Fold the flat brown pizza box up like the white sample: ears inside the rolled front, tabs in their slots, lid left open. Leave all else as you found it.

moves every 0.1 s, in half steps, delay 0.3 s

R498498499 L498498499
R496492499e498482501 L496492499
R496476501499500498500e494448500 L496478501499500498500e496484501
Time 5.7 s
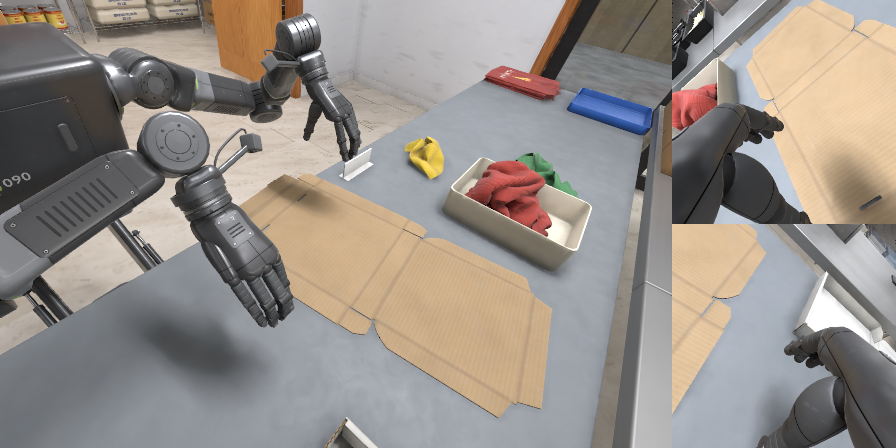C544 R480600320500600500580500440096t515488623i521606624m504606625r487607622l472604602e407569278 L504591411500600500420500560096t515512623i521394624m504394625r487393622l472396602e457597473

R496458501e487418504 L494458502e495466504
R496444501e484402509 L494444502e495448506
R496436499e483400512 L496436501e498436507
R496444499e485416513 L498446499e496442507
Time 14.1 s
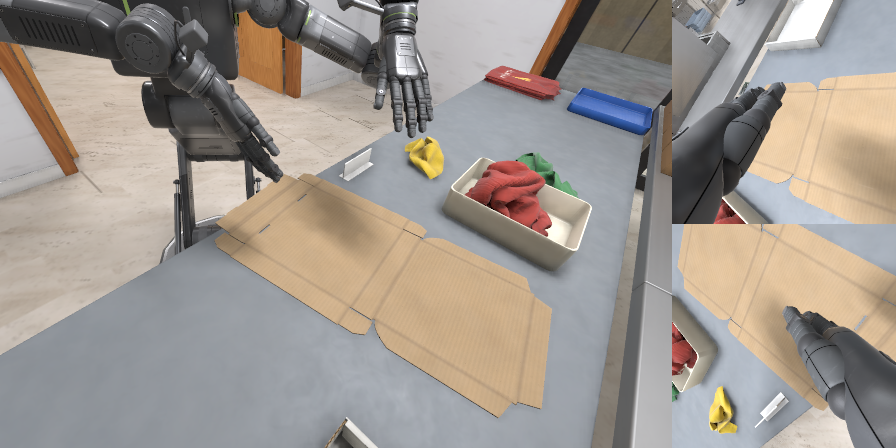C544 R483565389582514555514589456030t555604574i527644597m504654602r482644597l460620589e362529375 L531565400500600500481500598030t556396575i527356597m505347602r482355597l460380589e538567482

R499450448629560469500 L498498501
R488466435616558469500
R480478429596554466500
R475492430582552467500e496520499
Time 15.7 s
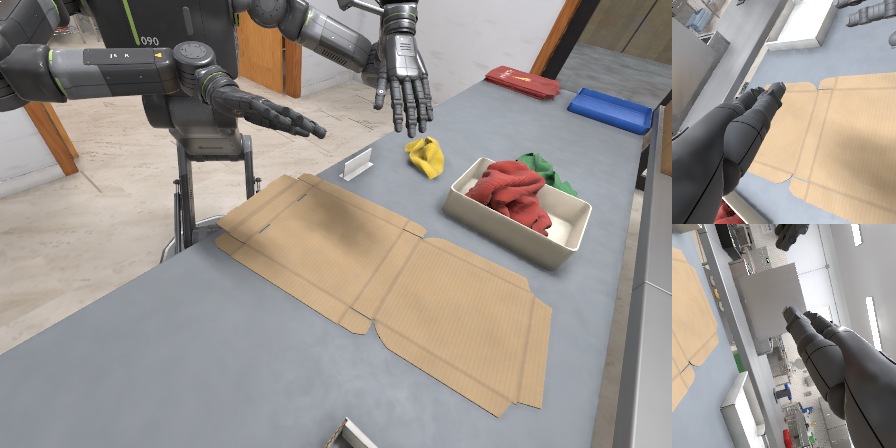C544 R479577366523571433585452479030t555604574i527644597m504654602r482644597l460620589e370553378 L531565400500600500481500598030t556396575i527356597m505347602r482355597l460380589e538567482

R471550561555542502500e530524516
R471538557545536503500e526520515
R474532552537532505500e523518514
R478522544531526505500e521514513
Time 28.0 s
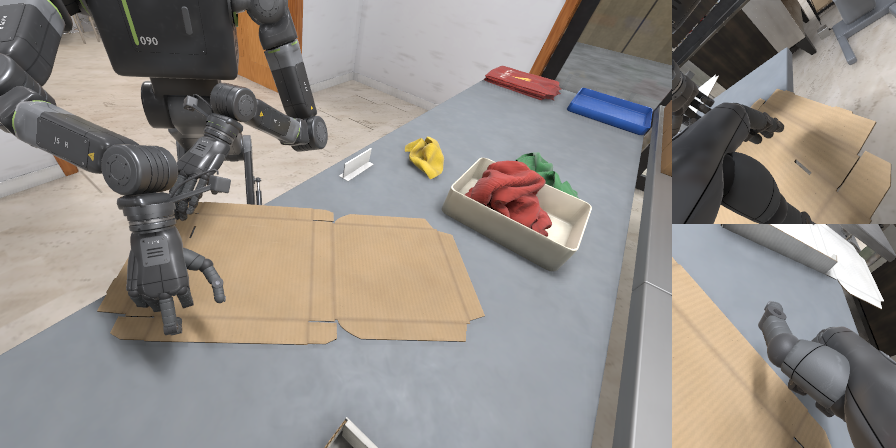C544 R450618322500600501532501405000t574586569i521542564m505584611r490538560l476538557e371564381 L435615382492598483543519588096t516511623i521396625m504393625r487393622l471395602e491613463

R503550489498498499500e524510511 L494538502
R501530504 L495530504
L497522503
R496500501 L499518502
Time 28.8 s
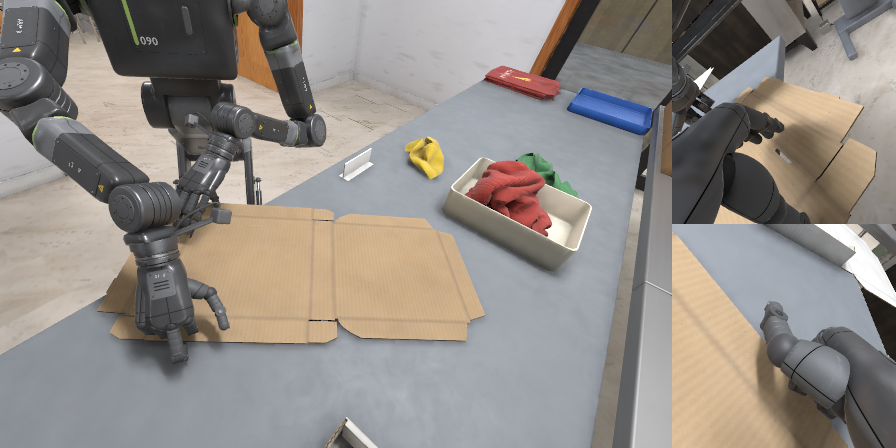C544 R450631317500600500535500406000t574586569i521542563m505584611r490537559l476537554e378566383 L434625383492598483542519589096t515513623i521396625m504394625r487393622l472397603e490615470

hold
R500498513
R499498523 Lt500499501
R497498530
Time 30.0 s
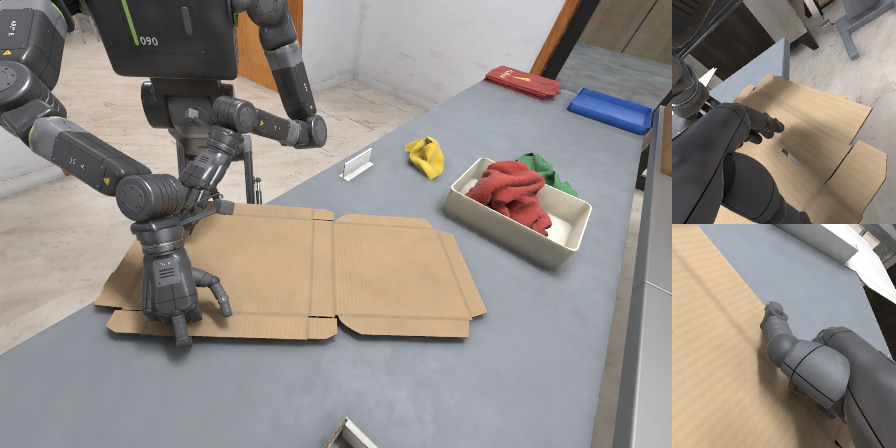C544 R450631322500600500535500406000t574586569i521542563m505584611r490537559l476537554e373567382 L437620382492598483542518589096t515511623i521396625m504394625r487393622l472397603e491614468

L602504477510512493500
L602502477510512493500
L601502475510512493500
L597504468511514495500
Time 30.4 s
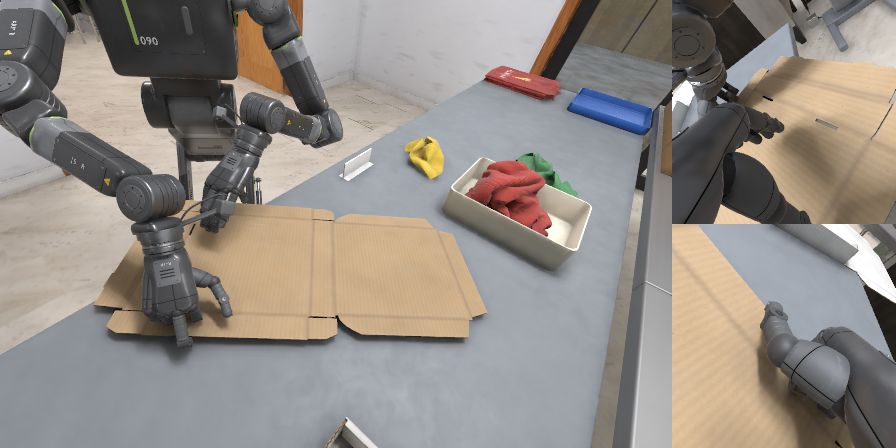C544 R451631322500600500535500406000t574586569i521542563m505584611r490537559l476537554e373567382 L454618378495599491549511587096t515512623i521396625m504394625r487393622l472397603e502608464

L588506454509514495500
L562506431505512496500
L534508414503510497500
L510522424501508498500
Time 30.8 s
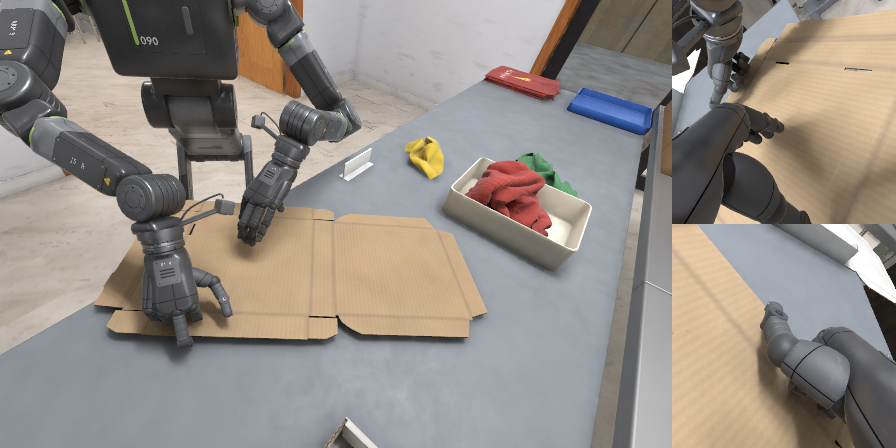C544 R451631322500600500535500406000t574586569i521542563m505584611r490537559l476537554e373567382 L475619373498600498557503582096t515512623i521396625m504394625r487393622l472397603e514599462

L502534445
L498536473498502499500
L500526492
L499526502
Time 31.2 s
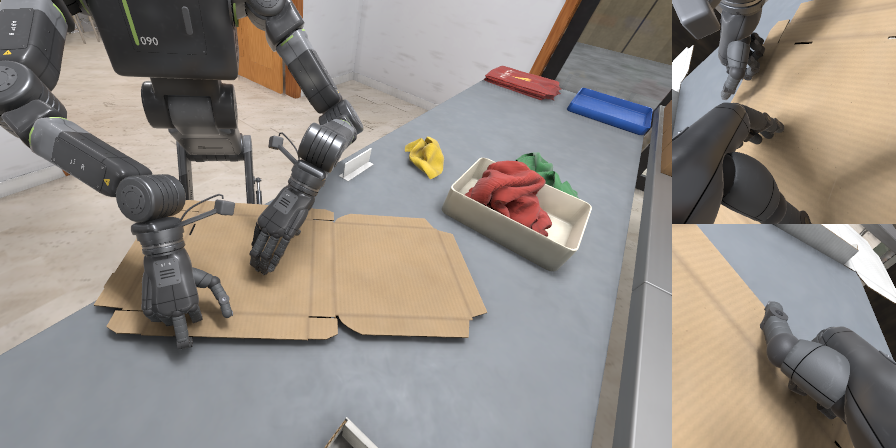C544 R451631322500600500535500406000t574586569i521542563m505584611r490537559l476537554e373567382 L482623358500600501562499578096t515512623i521396625m504394625r487393622l472397603e513595449

L499530504
L497534503m499498500
R501494502 L497536505m498498501
R500486506 L498536507
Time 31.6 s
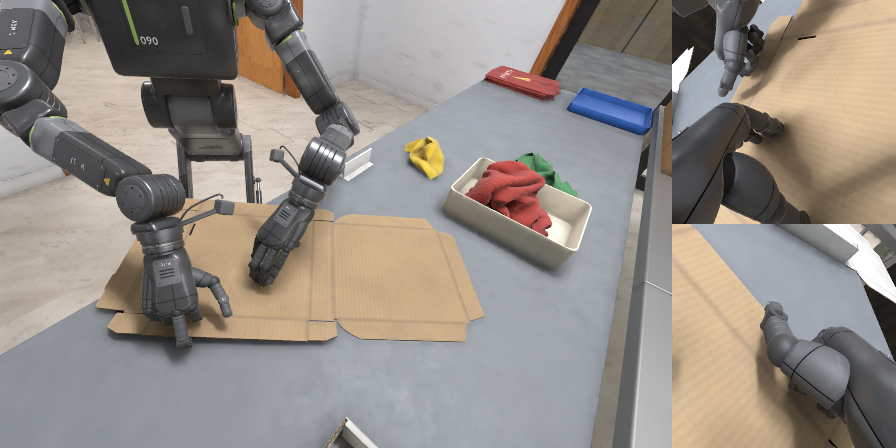C544 R450631323500600501535501406000t574586569i521542563m504585611r490537559l476537554e373567382 L482627355499600498563502578096t515512623i521396625m505395625r487393622l472397603e511596447

R499476511 Lt500497501
R500470515 Lm497495501
R501468516 Lt501496502m497495502
R502468520 Lt501495502m497494502
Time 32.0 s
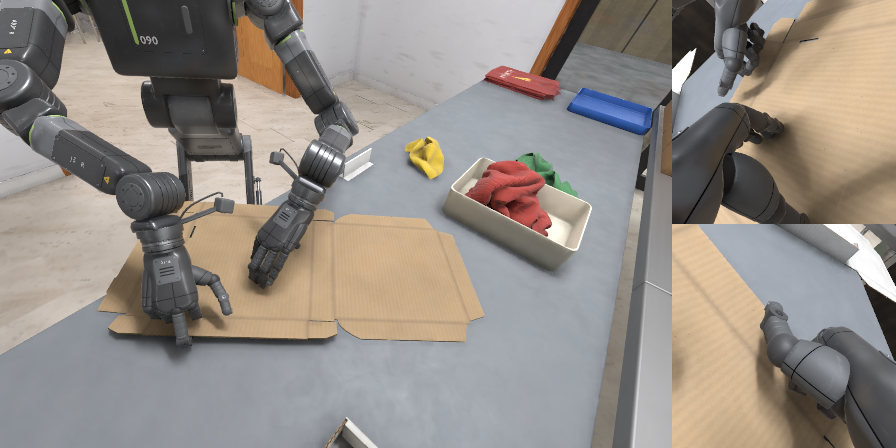C544 R450630324500600501535501406000t574586569i521542563m504588613r490537559l476537554e373567382 L482628355499600496563504578096t515515622i521396625m505396624r487393622l472397603e511597448

R503470522 Lm496494502
R502474527 L500536506t501494502m496493502
R502480529e483490493 L500536506m496493501
R503486530 Lt501494502m496492501
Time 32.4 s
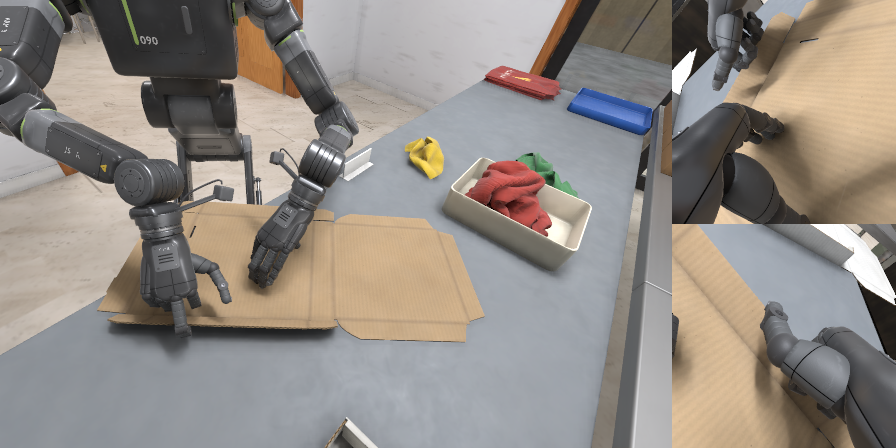C544 R450626327500600501535501406000t574586569i521542563m504591614r490537559l476537554e370566381 L482628355499600496563504578096t515515622i521396625m505396625r487393622l472397603e511597448

R504492532 Lm495492501
R502498533 Lt501493502m495491500
R502506533
R502514529 Lm495491500
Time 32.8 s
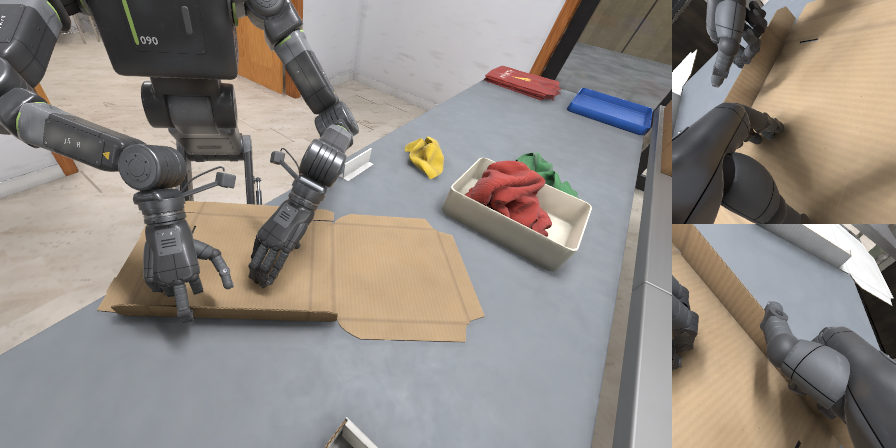C544 R450623332500600501535501406000t574586569i521542563m504593613r490537559l476537554e367565380 L482627355498600496563504578096t515514622i521396625m505396626r487393622l472397603e511597448

R504520526
R502528520 Lt500492502
R503532516 Lm497496500
R501526510
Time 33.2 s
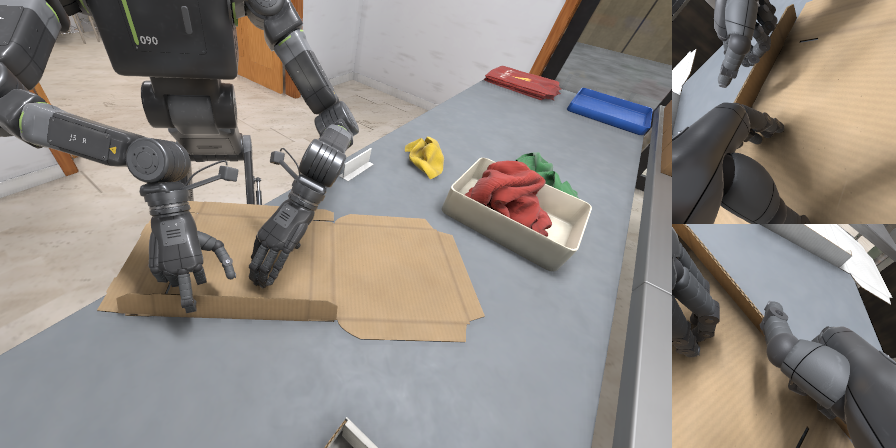C544 R450624337501600500534499406000t574586569i521542563m503594612r490537559l476537554e365566380 L482627355499600496563504578096t515514622i521396625m503392625r487393622l472397603e511597448

R501522510 Lt501492503m497497500
Lm498498500
hold
Lm498499501
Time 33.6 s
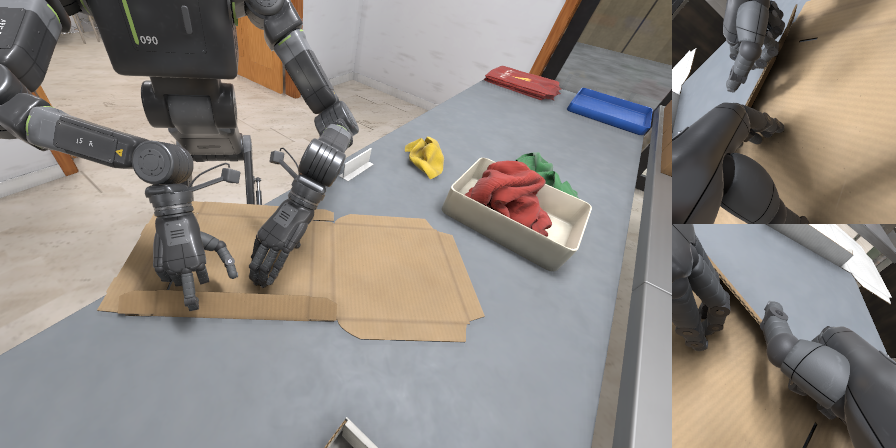C544 R450626338501600498534498406000t574586569i521542563m503593610r490537559l476537554e364568381 L482628355499600496563503578096t515513622i521396625m503391625r487393622l472397603e511597448

hold
Lm498500501
Lt502491502m499500501
Lt502491503
Lm499501502
Lt502490503
Lm499502502
hold
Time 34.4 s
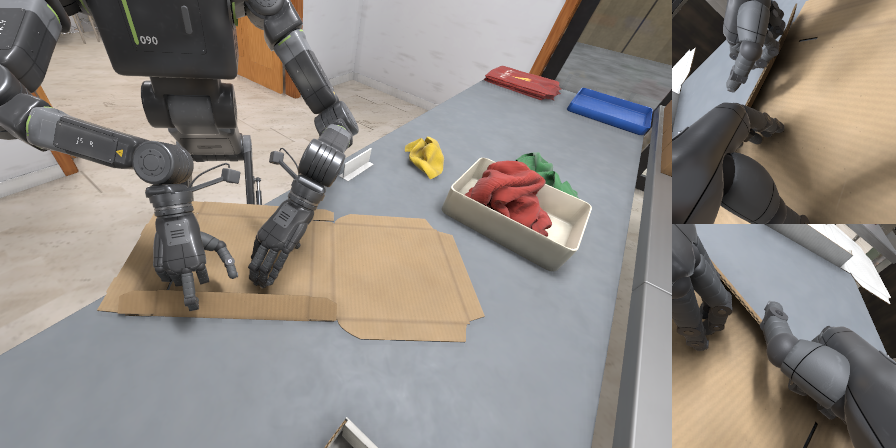C544 R450626338501600497534497406000t574586569i521542563m503593610r490537559l476537554e364568381 L482628355499600497563503578096t515513622i521396625m503391625r487393622l472397603e511597447

Lm499503502
Lt502490503
Lm499504502
hold
Lm499505502
Lt501489503
hold
Lm499506502
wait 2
Lm500507502
Lt502488503
Lm500507503
Lt501487504m499508503
Lm499508503
hold
Lm499509503
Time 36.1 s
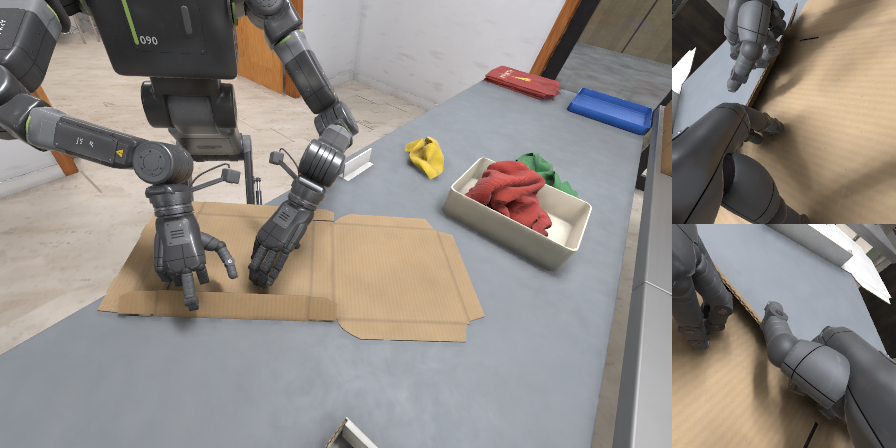C544 R450626338501600498534497406000t574586569i521542563m503593610r490537559l476537554e364568381 L482628355499600496563503578096t515514622i521396625m504392625r487393622l472397603e511597447

Lt501487504
Lt501486504
Lm500510503
hold
hold
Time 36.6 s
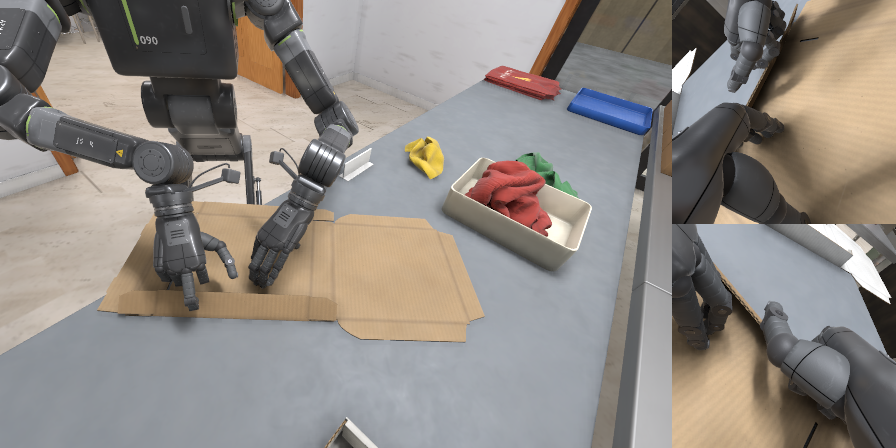C544 R450626338501600498534497406000t574586569i521542563m503593610r490537559l476537554e364568381 L482628355499600496563504578096t515513623i521396625m504392625r487393622l472397603e511597448

hold
Lm500511503
Lm500511502
hold
Lm499512502
Lt501485504
hold
hold
Lm500512503
Lm500513503
Lt501484504
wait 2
Lm500514503
hold
Lt501483503
hold
Lm500515503
Lt501483504
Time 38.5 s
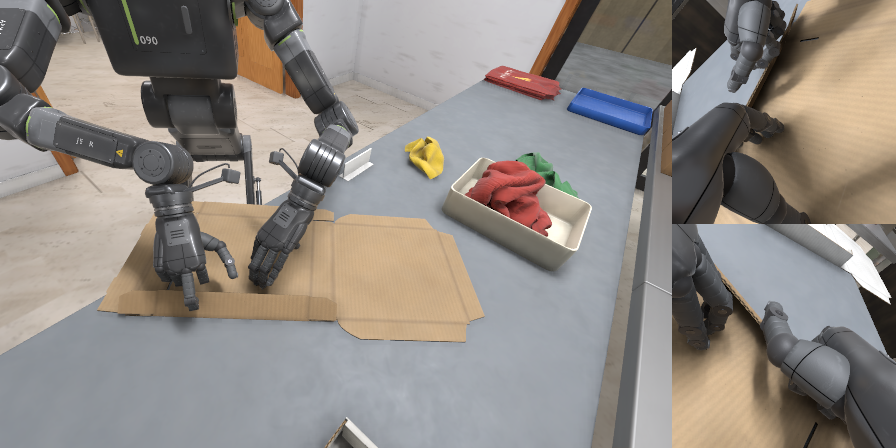C544 R450626338501600498534497406000t574586569i521542563m503593610r490537559l476537554e364568381 L482628355499600496563503578096t515513623i521396625m504392625r487393622l472397603e511597447

Lt501482504
Lm500516503
Lt501482504
hold
Lm500516503
Lm500517503
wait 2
Lt501481504
Lt501481505m500517503
Lt501482504
Lt501483504m500518503
